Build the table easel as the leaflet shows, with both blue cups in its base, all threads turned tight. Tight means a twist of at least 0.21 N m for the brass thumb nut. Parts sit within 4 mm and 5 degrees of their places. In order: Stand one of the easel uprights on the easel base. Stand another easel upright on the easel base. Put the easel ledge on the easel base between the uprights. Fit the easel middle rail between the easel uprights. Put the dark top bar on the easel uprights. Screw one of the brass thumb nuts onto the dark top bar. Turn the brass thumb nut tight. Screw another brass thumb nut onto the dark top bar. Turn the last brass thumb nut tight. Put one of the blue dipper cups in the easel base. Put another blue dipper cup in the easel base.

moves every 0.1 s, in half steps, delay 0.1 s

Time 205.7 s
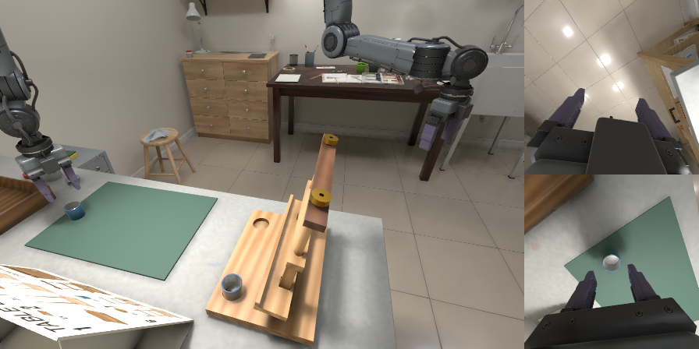C534 R359608391500600501561500579057e378465387 L625590414500600500413500451094e565528479

R504512497e505512498
hold
hold
hold
R499506502
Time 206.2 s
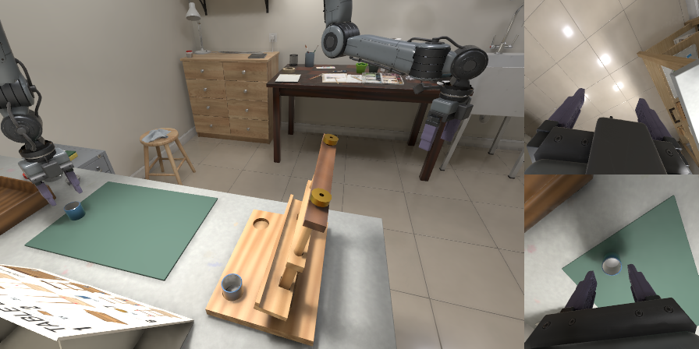C534 R359610391500600500561500579057e379466387 L625590414500600500413500451094e565527479

R499512502
R501520503
R500528500498500499500
R500536500
R499536502
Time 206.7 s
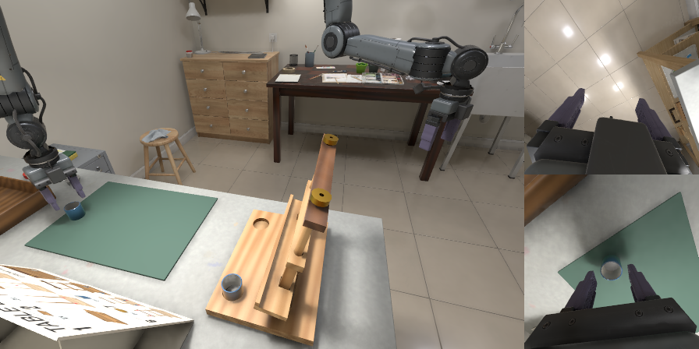C534 R359616391500600500561500579057e381474388 L625590414500600500413500451094e565527479

R500534500
R500530500
R500520500
R500512500
hold
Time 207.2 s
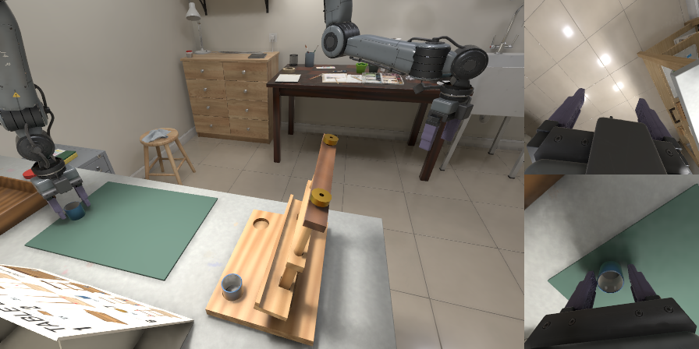C534 R359623391500600500561500579057e384482389 L625590414500600500413500451094e565527479

R500502500
hold
hold
R500500500500500500492
hold
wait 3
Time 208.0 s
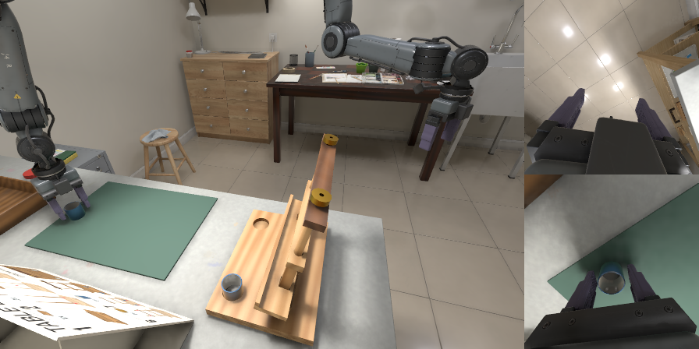C534 R359623391500600500561500579049e384482389 L625590414500600500413500451094e565527479

R500500500500500500492
hold
R500500500500500500492
hold
R500500500500500500492
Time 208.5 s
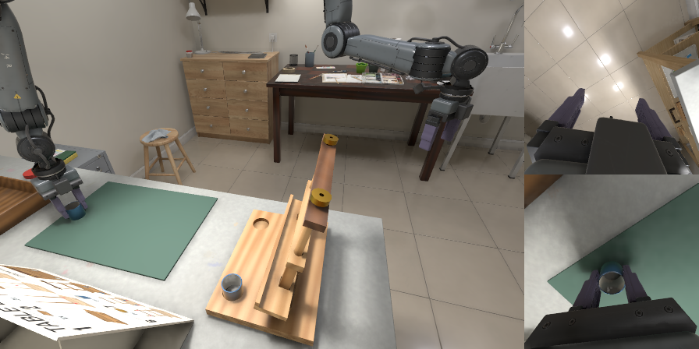C534 R359623391500600500561500579040e384482389 L625590414500600500413500451094e565527479

R500498500
R500484500
R503470499
R524464495500496500500
R552468493500494500500
R579482490500492500500
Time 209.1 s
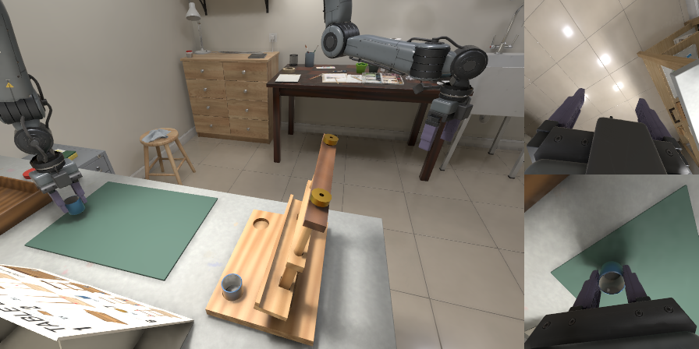C534 R363617391500600499559500581040e382475388 L624590414500600500413500451094e565527479

R596492488501490498500
R604496487501488498500e509490480
R602498486500488500500
R604498487500490500500
R604496487502488501500
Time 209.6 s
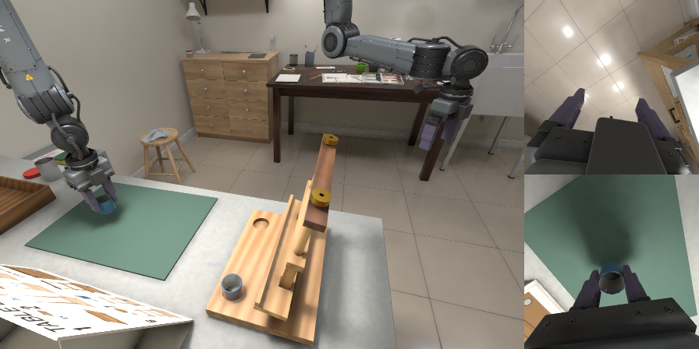C534 R390615387500600499551500586040e382469383 L625590414500600500413500451094e565528479

R605496485500488500500
R605498485500490500500
R604498487500490500500
R604496487500488500500e535524474
R604496487500488500500e542526471
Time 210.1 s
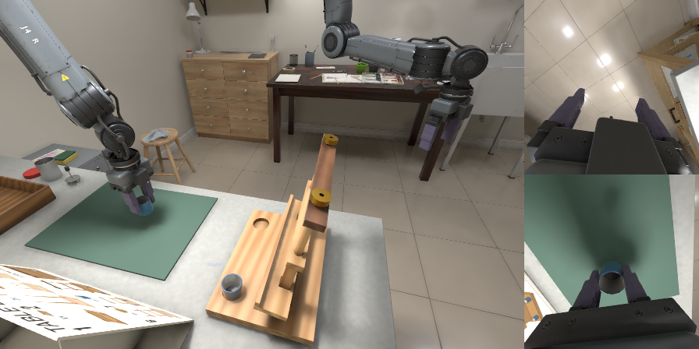C534 R422614383500600500540500592040e390475376 L625590414500600500413500451094e565528479

R602496486500488500500
R602498486502488501500
R604498487502490501500
R605496485500490500500
R604496487500488500500e564528472
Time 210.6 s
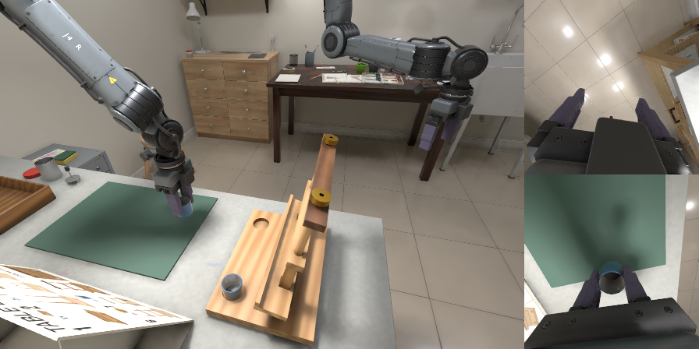C534 R451613379500600500530500596040e404483369 L625590414500600500413500451094e565528479

R602496486500488500500e570528473
R605496485500488500500e573528477
R604496487500490500500e577528481
R604496487500490500500e580526485
R601496488500488500500e585522488
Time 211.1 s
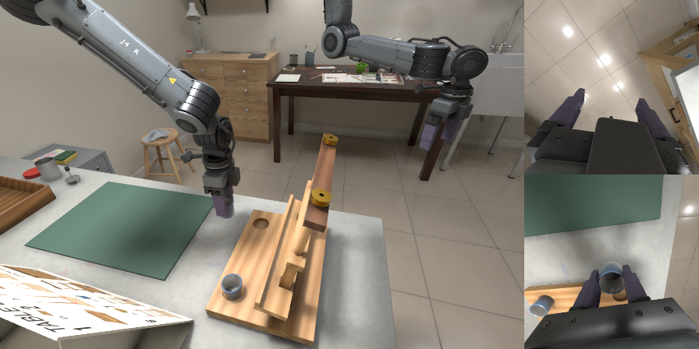C534 R477612376500600500520500598040e420489364 L625590414500600500413500451094e565528479

R595500490500488500500
R572510490500492500500
R545520493500496500500
R517524498
R504520500
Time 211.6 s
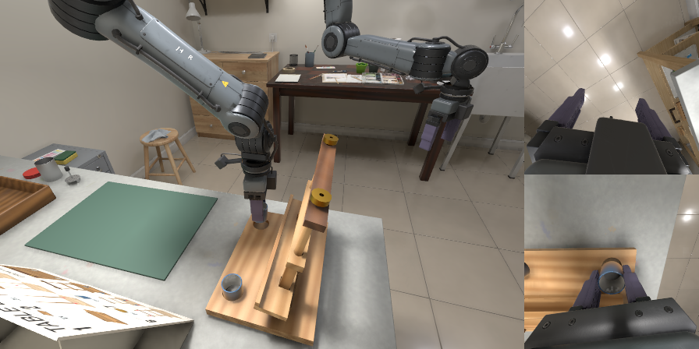C534 R497615373500600500512500599040e440496363 L625590414500600500413500451094e565528479

R498510499
R500502500
hold
hold
R499504502
R500508500
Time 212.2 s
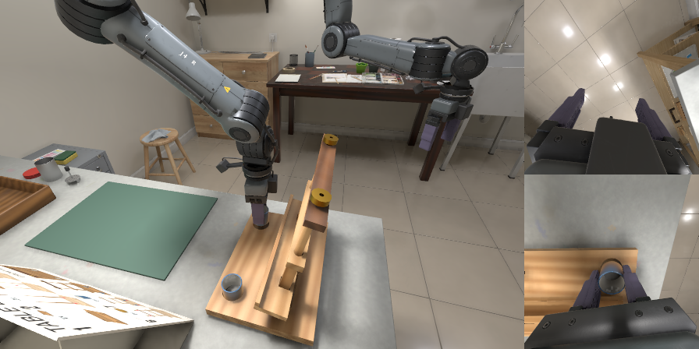C534 R497617373500600500512500599040e441497364 L625590414500600500413500451094e565528479

R500510500
R500514500
R499516502
R500514500
R500512500
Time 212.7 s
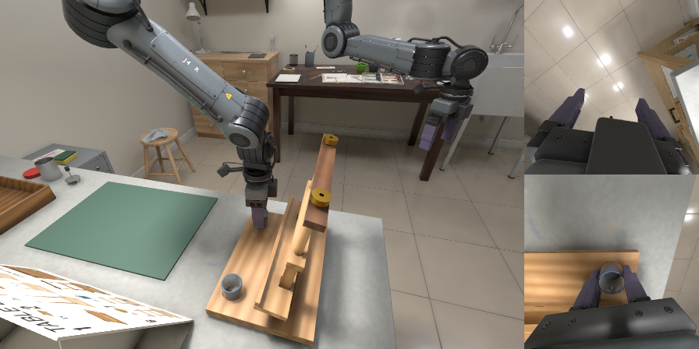C534 R497620373500600500512500599040e442498365 L625590414500600500413500451094e565528479

R500516500
R500518500497500501500
R500520500
hold
hold
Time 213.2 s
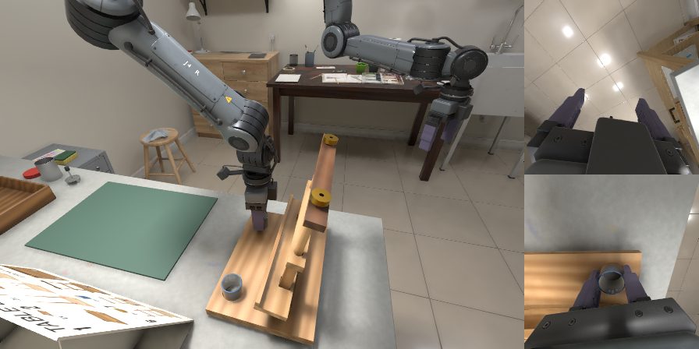C534 R497622373500600500512500599041e443500366 L625590414500600500413500451094e565528479

R501504503
hold
R501504503500500500530
hold
hold
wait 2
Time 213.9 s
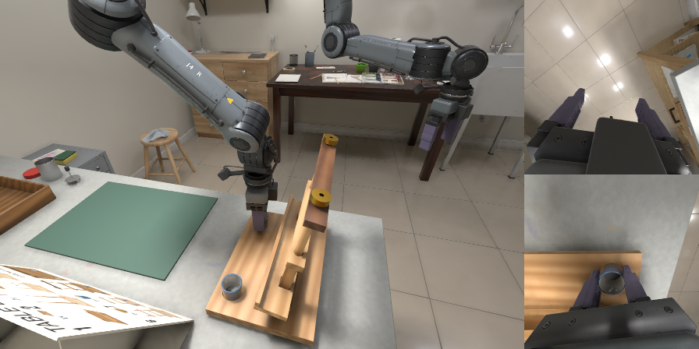C534 R497623373500600500512500599048e443500366 L625590414500600500413500451094e565528479

hold
hold
hold
R500498500
R500490500
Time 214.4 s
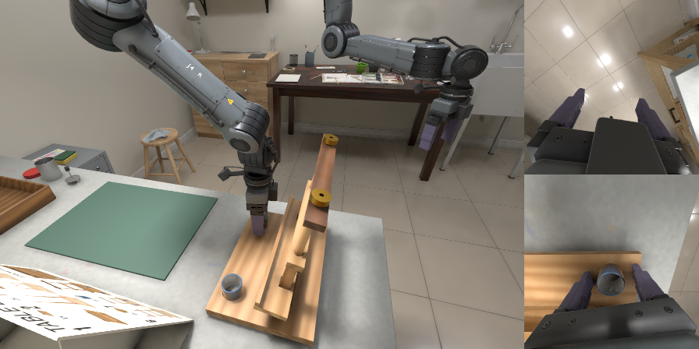C534 R497623373500600500512500599070e443500366 L625590414500600500413500451094e565528479

R500480500
R498466499
R496452500e480472479
R482442504
R467442509
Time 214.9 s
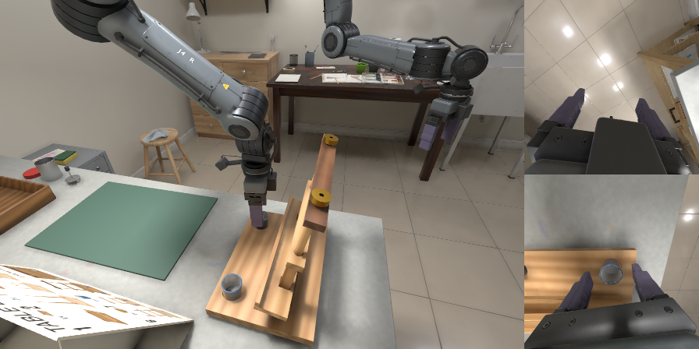C534 R495612373500600500512500599070e438494362 L625590414500600500413500451094e565528479

R450448515
R441454519
R453466515
R470480508
R488492505
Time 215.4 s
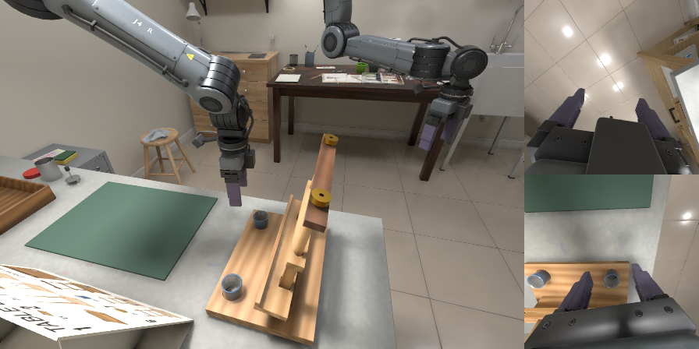C534 R483601377500600500512500599070e423487361 L625590414500600500413500451094e565528479

hold
R500500500
hold
hold
hold
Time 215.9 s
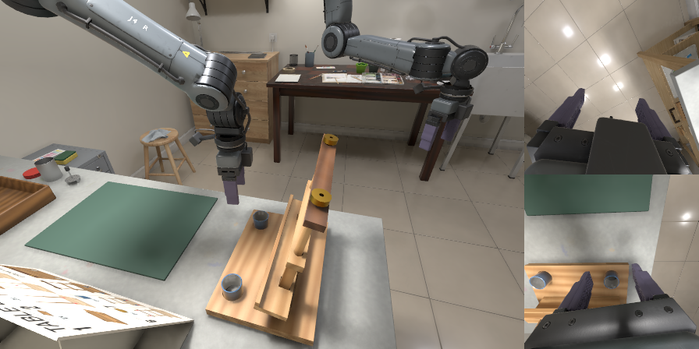C534 R482600377500600500512500599070e423487361 L625590414500600500413500451094e565528479

hold
hold
hold
hold
hold
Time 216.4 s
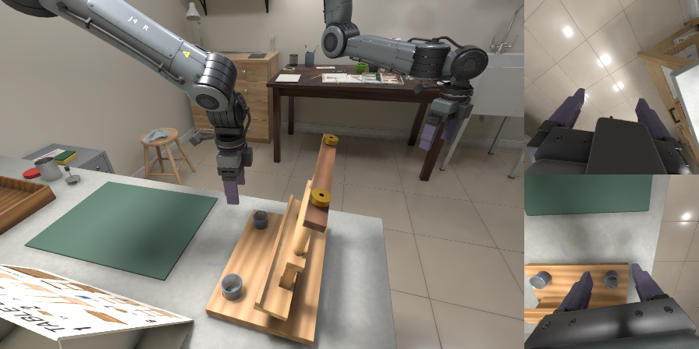C534 R482600377500600500512500599070e423487361 L625590414500600500413500451094e565528479

done
